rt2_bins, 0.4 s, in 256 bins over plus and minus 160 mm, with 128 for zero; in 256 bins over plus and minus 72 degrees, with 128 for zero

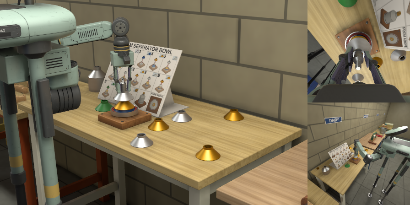R 586 161 144, 0 0 -100, 94 -34 0, 31. Base. Camera -404 -1318 645, 58 75 -31, 79 -62 -3

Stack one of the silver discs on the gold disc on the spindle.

0 128 128 108 128 128 128 157 128 128 128
